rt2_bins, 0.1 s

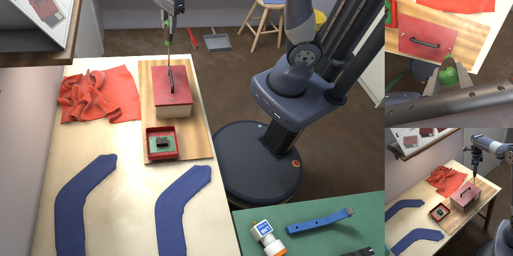R 414 -330 288, 0 2 -100, 14 -99 -2, 32. Base. Camera 857 418 843, -38 -47 -80, -83 55 8

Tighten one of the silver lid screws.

0 127 128 128 127 128 173 254 128 128 128
